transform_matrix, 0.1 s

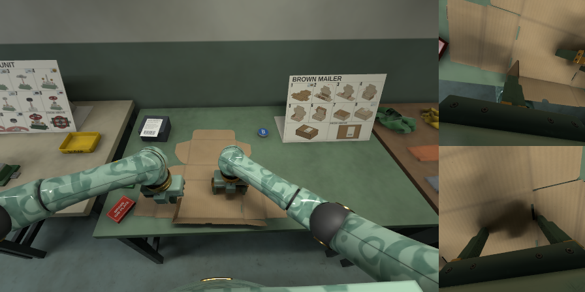R 437 -56 15, 1 0 -100, -5 -100 0, 100. L 374 135 100, 4 -9 -100, -5 -100 9, 0. Base. Camera 110 -3 672, 65 -3 -76, -4 -100 0
right matrix: 0.999 -0.049 0.010 0.437 -0.049 -0.999 -0.001 -0.056 0.010 0.001 -1.000 0.015; gripper: 0.100
left matrix: 0.998 -0.046 0.035 0.374 -0.043 -0.995 -0.089 0.135 0.039 0.088 -0.995 0.100; gripper: 0.000
base: 0.000 0.000 0.000

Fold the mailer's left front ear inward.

right matrix: 0.999 -0.034 0.004 0.433 -0.034 -0.999 0.000 -0.057 0.004 0.000 -1.000 0.003
left matrix: 0.999 -0.044 0.002 0.420 -0.043 -0.998 -0.044 0.156 0.004 0.044 -0.999 0.104
